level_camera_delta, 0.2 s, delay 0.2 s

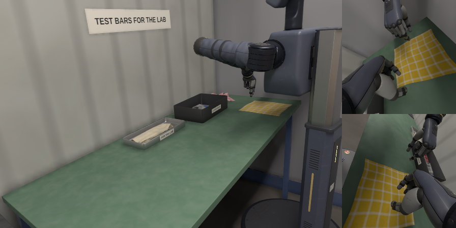R 634 415 1589, 0 100 0, -89 0 -45, 21, tips 15 22 124, 15 71 125, 6 44 74, -10 40 66, -21 39 60. L 469 401 1492, 0 100 1, -46 1 -89, 20, tips 15 -22 124, 15 -71 125, 6 -43 74, -10 -40 66, -21 -39 59. Base. Camera 530, -3 31 95, 100 9 0

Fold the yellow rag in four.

R542524495500490500501t500500499i500500500m500500500r500500500l500500499 L562530472500502500499t500500500i500500500m500500500r500500500l500500500 B500500500
